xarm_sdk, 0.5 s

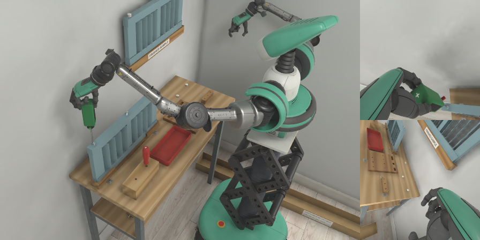R 402 -478 317, 0 -1 -100, 70 71 0, 41, tips 16 9 116, 15 85 118, 6 43 74, -9 40 66, -21 39 59. L 565 582 459, 0 -3 -100, -86 -51 2, 36, tips 18 -24 127, 23 -75 127, 3 -74 127, -10 -40 66, -22 -40 59. Base. Camera -174 1272 1291, 34 -65 -68, -86 -50 6
right.set_servo_cartesian([402.0, -478.3, 316.6, -179.9, 0.4, 135.6])
right.set_gripper_position(359)
right.move_thumb(15.5, 8.6, 116.3)
right.move_index(15.1, 84.9, 117.7)
right.move_middle(6.0, 43.4, 74.2)
right.move_ring(-9.4, 40.4, 65.6)
right.move_little(-21.4, 38.8, 59.1)
left.set_servo_cartesian([564.7, 581.7, 459.1, 179.0, -1.4, -59.6])
left.set_gripper_position(315)
left.move_thumb(18.4, -24.2, 127.2)
left.move_index(22.5, -75.4, 126.7)
left.move_middle(2.9, -74.0, 126.5)
left.move_ring(-10.0, -40.2, 66.1)
left.move_little(-21.7, -39.5, 59.4)
base.move(0.0, 0.0, 0.0)

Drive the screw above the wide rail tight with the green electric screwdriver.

right.set_servo_cartesian([401.2, -479.2, 316.5, -180.0, 0.4, 135.6])
right.set_gripper_position(357)
right.move_middle(6.0, 43.4, 74.3)
right.move_ring(-9.5, 40.5, 65.6)
right.move_little(-21.3, 38.8, 59.2)
left.set_servo_cartesian([563.6, 580.9, 450.3, 179.0, -1.4, -59.6])
left.set_gripper_position(182)
left.move_thumb(19.5, -62.5, 114.9)
left.move_index(21.5, -56.1, 122.0)
left.move_middle(3.9, -57.6, 120.9)
left.move_ring(-10.1, -40.3, 66.2)
left.move_little(-21.5, -39.5, 59.4)
base.move(-0.1, 0.1, 0.0)
